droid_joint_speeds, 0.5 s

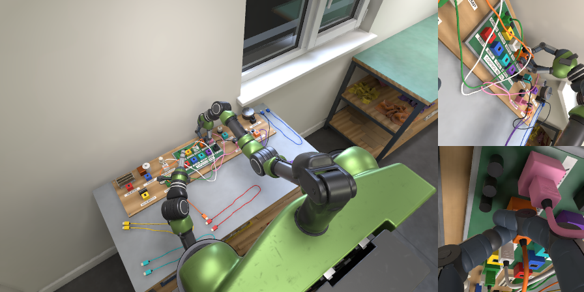R joints 2 47 53 34 -69 158, 764 -149 863, -12 32 -94, -92 -39 -2, 0, tips 0 -1 140, 12 -7 140, -12 21 148. L joints -7 -2 136 39 -50 144, 563 69 1028, 69 -37 -62, 44 -47 77, 126, tips 0 76 145, 12 -74 147, -12 -74 146. Torso joints 537. Base. Camera -46 273 1995, 51 -33 -79, -56 -83 -2

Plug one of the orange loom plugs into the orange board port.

[0.05, 0.00, -0.05, 0.17, 0.03, -0.05, 1.00, 0.000, 0.000, 0.000, 0.000, 0.000, 0.000, 0.000, 0.000, 0.000, 0.00, 0.00, 0.00, 0.00, 0.00, 0.00, 0.00, 0.000, 0.000, 0.000, 0.000, 0.000, 0.000, 0.000, 0.000, 0.000, 0.000, 0.000, 0.000, 0.000]
